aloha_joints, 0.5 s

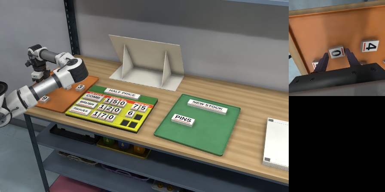R joints 13 105 -89 116 -77 84 -25, 542 318 914, 1 1 -100, 79 61 1, 54. Torso joints 592. Base. Camera 103 -1171 1801, 51 67 -55, 79 -61 -1
[0.219, 1.824, -1.553, 2.026, -1.344, 1.470, -0.434, 0.49, 0.592, 0.000, 0.000, 0.000]

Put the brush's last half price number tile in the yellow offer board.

[0.218, 1.816, -1.567, 2.028, -1.358, 1.461, -0.433, 0.32, 0.592, 0.000, 0.000, 0.000]
